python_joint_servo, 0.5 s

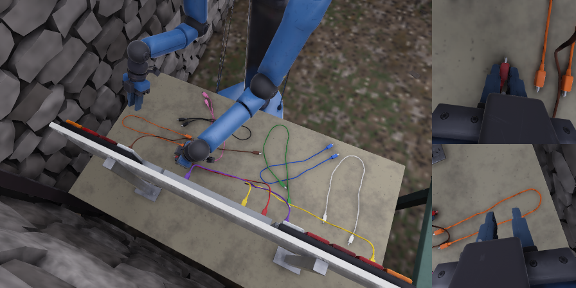R joints 1 0 119 1 -87 -1, 530 -219 155, 53 0 -85, 0 -100 0, 26. L joints -11 20 68 28 -76 -69, 577 19 18, 12 -48 -87, -97 -25 0, 15. Torso joints 683. Base. Camera 743 393 1042, -27 -26 -93, -59 81 -5
right.servo_j([0.012, -0.002, 2.076, 0.010, -1.517, -0.010])
right.gripper.move(0.026)
left.servo_j([-0.187, 0.357, 1.180, 0.482, -1.327, -1.200])
left.gripper.move(0.015)
torso.move(0.683)
base.move(0.000, 0.000, 0.000)

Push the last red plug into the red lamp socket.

right.servo_j([0.012, -0.003, 2.078, 0.009, -1.518, -0.010])
left.servo_j([-0.180, 0.322, 1.273, 0.486, -1.380, -1.179])
left.gripper.move(0.000)
base.move(0.000, 0.000, -0.001)
